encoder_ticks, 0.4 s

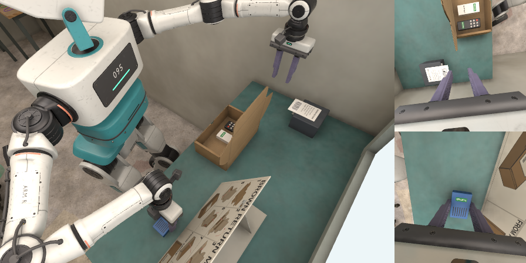R joints 78 59 -98 119 -106 85 -8, 363 -283 16, -4 -13 -99, 94 -34 0, 53. L joints 98 27 -83 42 87 -103 -94, 620 310 227, 0 0 -100, -95 32 0, 44. Torso joints 336. Base. Camera 590 -420 826, -25 53 -81, 94 34 -7
2939,2723,933,3407,846,3018,1956,53,3162,2356,1105,2522,3033,881,975,44,336,0,0,2048

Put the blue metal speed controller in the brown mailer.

2945,2726,938,3412,854,3027,1956,41,3162,2357,1106,2524,3033,881,976,44,336,0,0,2048
